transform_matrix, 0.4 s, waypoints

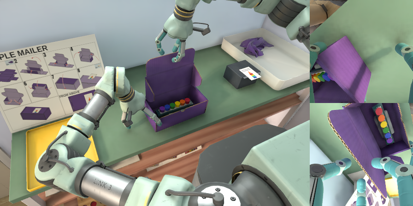R 574 17 261, 21 10 -97, -52 86 -3, 43, tips 0 -29 147, 26 15 147, -25 15 147. L 503 160 49, 0 -38 -93, 0 93 -38, 133, tips 0 74 147, 66 -36 146, -65 -36 146. Base. Camera 22 337 665, 62 -29 -73, -42 -91 0
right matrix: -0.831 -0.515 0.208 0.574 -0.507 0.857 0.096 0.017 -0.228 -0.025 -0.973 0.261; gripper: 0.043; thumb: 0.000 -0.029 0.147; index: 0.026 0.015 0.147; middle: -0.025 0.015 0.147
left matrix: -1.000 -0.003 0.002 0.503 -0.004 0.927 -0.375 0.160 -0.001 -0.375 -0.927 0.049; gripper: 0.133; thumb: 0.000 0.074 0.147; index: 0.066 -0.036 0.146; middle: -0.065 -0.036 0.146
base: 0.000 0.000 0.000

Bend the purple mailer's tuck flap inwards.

right matrix: -0.828 -0.516 0.218 0.570 -0.508 0.856 0.093 0.017 -0.235 -0.034 -0.971 0.256; gripper: 0.019; thumb: 0.000 -0.015 0.146; index: 0.013 0.007 0.146; middle: -0.013 0.008 0.146
left matrix: -1.000 0.004 -0.005 0.503 0.006 0.930 -0.368 0.160 0.003 -0.368 -0.930 0.050; gripper: 0.118; index: 0.052 -0.034 0.148; middle: -0.052 -0.036 0.149
